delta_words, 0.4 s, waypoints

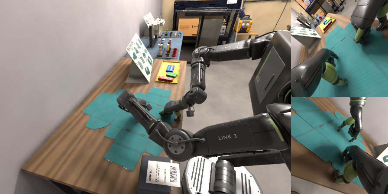R 105 595 514, -5 100 2, -95 -5 32, 28, tips 16 17 107, 16 75 107, 6 44 74, -10 40 66, -21 39 60. L -53 576 541, -3 100 0, -41 -1 -91, 52, tips 13 -2 124, 12 -94 124, 6 -44 73, -10 -40 65, -21 -39 58. Base. Camera 592, -3 63 77, 100 5 0

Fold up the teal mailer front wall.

R left 8 up 19 away 5 tipaway 3 tipleft 7 open 1t501500500i499503500m500500500r500500500l500500500 L right 3 down 18 near 6 tipnear 2 close 3t502499500i503503501m500500499r500500500l501500499 B500500500
